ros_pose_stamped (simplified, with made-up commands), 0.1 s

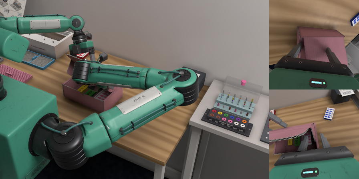R 516 -103 138, 71 -3 -71, -4 -100 0, 44. L 608 67 106, -31 -40 -86, 3 -91 41, 90. Base. Camera -449 -711 993, 71 35 -61, 47 -88 4
right_pose: {position: {x: 0.5159, y: -0.1029, z: 0.1379}, orientation: {x: 0.923, y: -0.019, z: 0.383, w: 0.011}}
right_gripper: {position: 0.0440}
left_pose: {position: {x: 0.6077, y: 0.0669, z: 0.1057}, orientation: {x: 0.964, y: -0.018, z: -0.159, w: 0.211}}
left_gripper: {position: 0.0901}
base: {forward: 0.0000, left: 0.0000, turn_left: 0.000}

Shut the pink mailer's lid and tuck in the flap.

right_pose: {position: {x: 0.4991, y: -0.1053, z: 0.1654}, orientation: {x: 0.932, y: -0.024, z: 0.361, w: 0.012}}
left_pose: {position: {x: 0.6058, y: 0.0677, z: 0.0979}, orientation: {x: 0.964, y: -0.018, z: -0.161, w: 0.210}}
left_gripper: {position: 0.0903}
